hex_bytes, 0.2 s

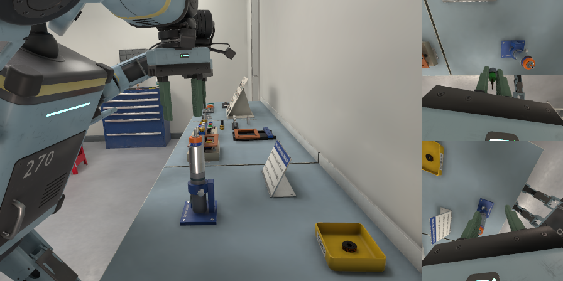R -60 94 603, 1 100 -1, -86 0 -51, 52. L -34 112 846, -1 100 0, -28 0 -96, 16. Base. Camera 386, -1 25 97, 100 4 0

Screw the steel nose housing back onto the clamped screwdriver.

9C29497ED7F27FA6418658559F6812800800800FFF800800800
